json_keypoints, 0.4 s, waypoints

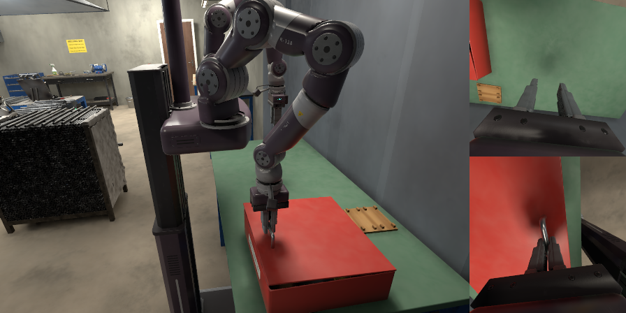R 161 -276 150, 0 0 -100, -100 -3 0, 10. L 304 205 308, -1 1 -100, 0 100 1, 40. Base. Camera 18 -867 631, 9 91 -40, 99 -12 -4
{"right": {"points": [161.3, -276.2, 269.7, 176.1, -275.8, 149.6, 146.2, -276.6, 149.7]}, "left": {"points": [305.0, 203.7, 427.9, 303.8, 235.0, 308.2, 303.6, 174.6, 307.7]}, "base": [0.0, 0.0, 0.000]}

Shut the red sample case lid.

{"right": {"points": [159.8, -277.1, 258.1, 172.7, -276.8, 138.0, 146.0, -277.3, 138.1]}, "left": {"points": [304.9, 203.6, 427.9, 303.7, 234.9, 308.2, 303.5, 174.4, 307.6]}, "base": [0.1, 0.0, 0.000]}
